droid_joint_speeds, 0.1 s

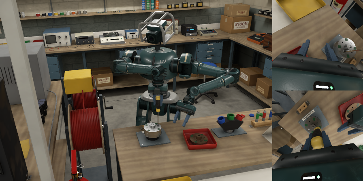R joints 103 -7 -89 66 -78 95 66, 452 109 246, 0 1 -100, -12 99 1, 29. L joints 90 74 -101 125 -128 45 46, 492 248 154, 66 -25 -70, -35 -94 0, 52. Torso joints 459. Base. Camera 1789 441 962, -86 -30 -42, -32 95 -3

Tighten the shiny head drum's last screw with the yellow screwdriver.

[0.08, 0.01, -0.11, 0.01, 0.12, -0.09, 2.18, 1.00, 0.00, -0.01, 0.00, 0.00, 0.00, 0.01, 0.01, 0.53, 0.000, 0.000, 0.000, 0.00]
